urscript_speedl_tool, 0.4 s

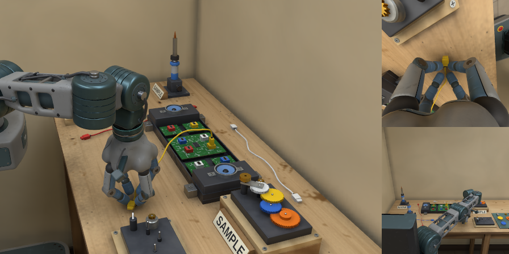R -109 555 791, 1 99 16, -64 -11 76, 18, tips 0 -21 157, 21 0 157, 0 16 156, -17 0 156. Base. Camera 1359, 1 45 90, 100 -3 0

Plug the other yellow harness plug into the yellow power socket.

speedl(in_tool([-0.054, 0.045, -0.082, 0.08, -0.06, 0.60]), a=5)
rq_move(230)
set_thumb([0.000, 0.000, 0.000])
set_index([0.000, 0.000, 0.000])
set_middle([0.000, 0.000, 0.000])
set_ring([0.000, 0.000, 0.000])
set_base([0.000, 0.000, 0.000])
